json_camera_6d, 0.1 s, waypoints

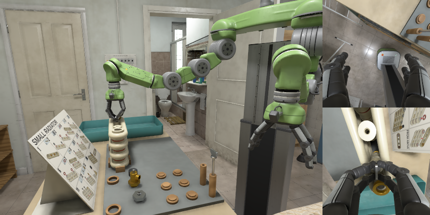R -234 49 983, 2 98 21, -100 3 -6, 0, tips 18 -7 146, 18 9 146, -18 8 146, -18 -7 146. L 343 129 544, 2 98 21, -64 -15 76, 126, tips 18 74 147, 18 -74 147, -18 -74 147, -18 74 147. Base. Camera 458, -2 -98 -21
{"right": {"position": [-0.234, 0.049, 0.983], "rotation": [0.061, 0.205, -0.977, -0.998, 0.031, -0.056], "gripper": 0.000, "thumb": [0.018, -0.007, 0.146], "index": [0.018, 0.009, 0.146], "middle": [-0.018, 0.008, 0.146], "ring": [-0.018, -0.007, 0.146]}, "left": {"position": [0.343, 0.129, 0.544], "rotation": [-0.770, 0.151, -0.620, -0.638, -0.148, 0.756], "gripper": 0.126, "thumb": [0.018, 0.074, 0.147], "index": [0.018, -0.074, 0.147], "middle": [-0.018, -0.074, 0.147], "ring": [-0.018, 0.074, 0.147]}, "base": [0.000, 0.000, 0.000]}

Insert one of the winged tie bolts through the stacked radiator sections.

{"right": {"position": [-0.232, 0.051, 0.983], "rotation": [-0.526, 0.191, -0.829, -0.850, -0.091, 0.519], "gripper": 0.000, "thumb": [0.018, 0.014, 0.133], "index": [0.018, -0.022, 0.126], "middle": [-0.017, -0.022, 0.127], "ring": [-0.017, 0.022, 0.127]}, "left": {"position": [0.344, 0.129, 0.544], "rotation": [-0.770, 0.150, -0.621, -0.638, -0.149, 0.755], "gripper": 0.126, "thumb": [0.018, 0.074, 0.147], "index": [0.018, -0.074, 0.147], "middle": [-0.018, -0.074, 0.147], "ring": [-0.018, 0.074, 0.147]}, "base": [0.000, 0.000, 0.000]}
